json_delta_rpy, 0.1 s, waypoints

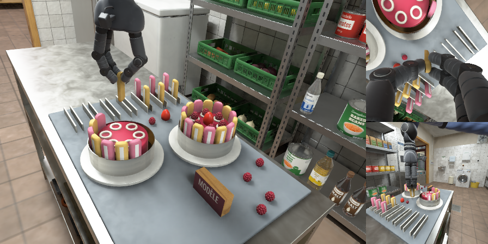R 670 95 168, -2 3 -100, -56 83 4, 4, tips 0 -14 177, 15 11 178, -15 14 178. Base. Camera 370 -438 434, 59 59 -55, 74 -66 9

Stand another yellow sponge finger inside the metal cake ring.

{"arm": {"position": {"x": -57.4, "y": -46.4, "z": 23.2}, "rotation": {"roll": -0.8, "pitch": 0.2, "yaw": -39.9}, "grip": 0.00, "thumb": {"thumb_x": 0.0, "thumb_y": 7.0, "thumb_z": -2.9}, "index": {"index_x": 0.0, "index_y": -7.7, "index_z": -2.9}, "middle": {"middle_x": 0.0, "middle_y": -4.7, "middle_z": -1.6}}, "base": {"forward": 0.2, "left": 0.1, "turn_left": 0.0}}
